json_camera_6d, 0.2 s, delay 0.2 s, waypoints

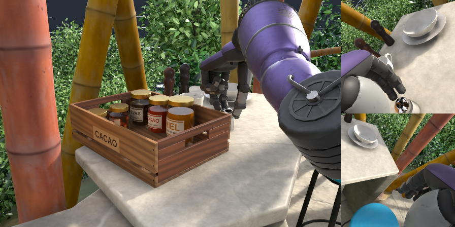R 715 -148 944, -2 95 32, -27 -32 91, 168, tips 26 -18 216, 37 182 218, 7 183 219, -22 184 213, -49 181 180. L 196 -20 1034, -1 95 32, 43 29 -86, 57, tips 26 -41 217, 41 -125 219, 11 -124 219, -17 -70 115, -37 -68 103. Camera 392, 1 -95 -32
{"right": {"position": [0.715, -0.148, 0.944], "rotation": [-0.964, 0.072, -0.256, -0.265, -0.317, 0.911], "gripper": 0.168, "thumb": [0.026, -0.018, 0.216], "index": [0.037, 0.182, 0.218], "middle": [0.007, 0.183, 0.219], "ring": [-0.022, 0.184, 0.213], "little": [-0.049, 0.181, 0.180]}, "left": {"position": [0.196, -0.020, 1.034], "rotation": [0.904, -0.129, 0.408, 0.428, 0.289, -0.856], "gripper": 0.057, "thumb": [0.026, -0.041, 0.217], "index": [0.041, -0.125, 0.219], "middle": [0.011, -0.124, 0.219], "ring": [-0.017, -0.070, 0.115], "little": [-0.037, -0.068, 0.103]}}

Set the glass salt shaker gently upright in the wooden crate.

{"right": {"position": [0.714, -0.148, 0.943], "rotation": [-0.964, 0.072, -0.256, -0.265, -0.317, 0.911], "gripper": 0.168, "thumb": [0.026, -0.018, 0.216], "index": [0.037, 0.182, 0.218], "middle": [0.007, 0.183, 0.219], "ring": [-0.022, 0.184, 0.213], "little": [-0.049, 0.181, 0.180]}, "left": {"position": [0.196, -0.003, 1.040], "rotation": [0.905, -0.123, 0.407, 0.425, 0.299, -0.855], "gripper": 0.047, "thumb": [0.026, -0.044, 0.217], "index": [0.041, -0.121, 0.219], "middle": [0.011, -0.120, 0.219], "ring": [-0.017, -0.070, 0.115], "little": [-0.037, -0.068, 0.103]}}
